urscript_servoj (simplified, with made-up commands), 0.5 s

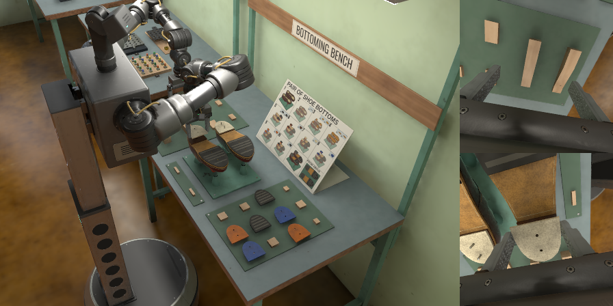R joints 100 -9 -108 111 -68 3 116, 367 34 175, 0 0 -100, -100 -4 0, 72. L joints 104 41 -115 132 -71 -2 -89, 401 269 191, 0 0 -100, -100 -5 0, 108. Torso joints 837. Base. Camera -173 -1308 1315, 34 67 -66, 89 -46 0
right: servoj([1.7491, -0.1508, -1.8917, 1.9318, -1.1844, 0.0487, 2.0231])
right: rq_move(88)
left: servoj([1.8180, 0.7127, -2.0059, 2.2979, -1.2475, -0.0368, -1.5580])
left: rq_move(5)
set_torso([0.837])
set_base([0.000, 0.000, 0.0000])

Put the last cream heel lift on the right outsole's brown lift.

right: servoj([1.7263, -0.1801, -1.9038, 1.8997, -1.1806, 0.0319, 2.0138])
right: rq_move(93)
left: servoj([1.8175, 0.7137, -2.0059, 2.2971, -1.2469, -0.0368, -1.5599])
set_base([0.000, 0.000, -0.0001])
